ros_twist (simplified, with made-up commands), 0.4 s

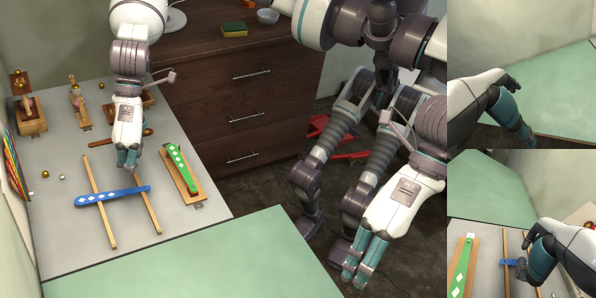R 792 -304 108, -1 -2 -100, 85 52 -2, 10, tips 24 37 133, 26 79 135, 9 54 93. L 772 273 250, 0 0 -100, -100 0 0, 119, tips 22 14 152, 30 -130 154, 6 -130 154. Base. Camera 1324 327 920, -60 -41 -68, -60 80 5

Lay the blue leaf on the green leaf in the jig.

right_twist: {linear: {x: 0.082, y: -0.043, z: -0.143}, angular: {x: 0.02, y: -0.01, z: 0.80}}
right_gripper: {position: 0.010}
right_thumb: {thumb_x: 0.000, thumb_y: 0.000, thumb_z: 0.000}
right_index: {index_x: 0.000, index_y: 0.000, index_z: 0.000}
right_middle: {middle_x: 0.000, middle_y: 0.000, middle_z: 0.000}
left_twist: {linear: {x: 0.000, y: 0.000, z: 0.000}, angular: {x: 0.00, y: 0.00, z: 0.00}}
left_gripper: {position: 0.119}
left_thumb: {thumb_x: 0.000, thumb_y: 0.000, thumb_z: 0.000}
left_index: {index_x: 0.000, index_y: 0.000, index_z: 0.000}
left_middle: {middle_x: 0.000, middle_y: 0.000, middle_z: 0.000}
cmd_vel: {linear: {x: 0.000, y: 0.000}, angular: {z: 0.000}}
